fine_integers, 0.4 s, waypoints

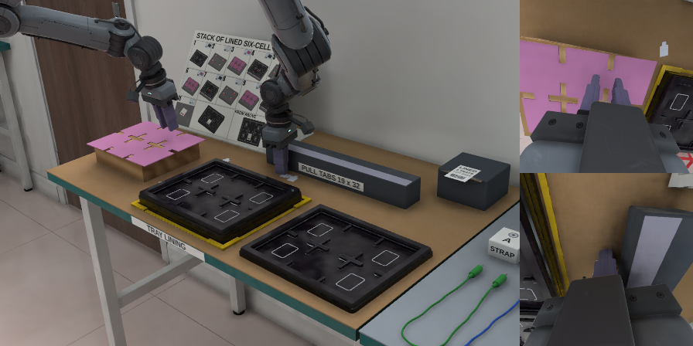R 379 -2 12, -1 2 -100, 97 25 0, 0. L 268 299 102, 21 0 -98, 0 -100 0, 24. Base. Camera -727 -1087 732, 62 66 -42, 70 -71 -7
37890,-220,1239,-19137,-24717,-110,0,26821,29949,10236,31230,-24,3310,2372,0,0,0

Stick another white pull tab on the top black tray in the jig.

37335,-365,823,-19133,-24688,-87,0,26759,29951,10230,31228,-24,3303,2372,-1,0,0
